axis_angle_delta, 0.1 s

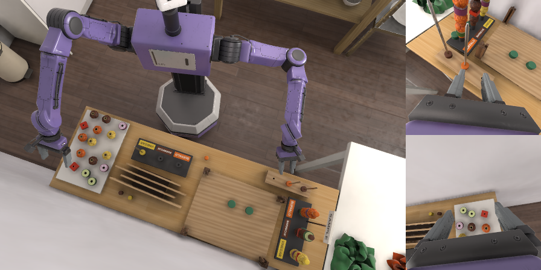R 631 -402 253, 60 -12 -79, -20 -98 0, 94. L 544 564 114, 69 16 -71, 23 -97 1, 39. Base. Camera 701 207 1303, -23 -3 -97, -12 99 0

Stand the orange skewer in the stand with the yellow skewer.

right position: 0.0 0.0 0.0; rotation: 0.46 0.62 -0.64 0.1
left position: 2.7 3.4 -3.3; rotation: 0.45 -0.35 0.82 1.2
base: 0.0 0.0 0.0
